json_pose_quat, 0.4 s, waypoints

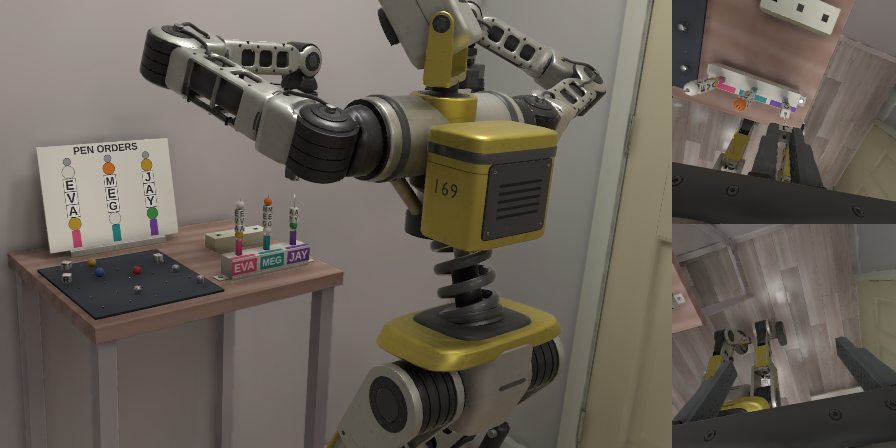R 278 -276 271, 0 0 -100, 0 -100 0, 110. L 375 34 181, 0 0 -100, 14 -99 0, 13. Base. Camera -796 860 501, 75 -60 -28, -61 -79 6
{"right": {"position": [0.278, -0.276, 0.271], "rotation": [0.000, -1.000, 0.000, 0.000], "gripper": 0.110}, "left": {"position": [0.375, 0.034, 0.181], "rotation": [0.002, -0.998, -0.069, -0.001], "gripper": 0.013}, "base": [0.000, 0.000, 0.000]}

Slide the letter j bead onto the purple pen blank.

{"right": {"position": [0.278, -0.275, 0.271]}, "left": {"position": [0.375, 0.032, 0.177], "rotation": [0.001, -0.998, -0.070, -0.001], "gripper": 0.000}}
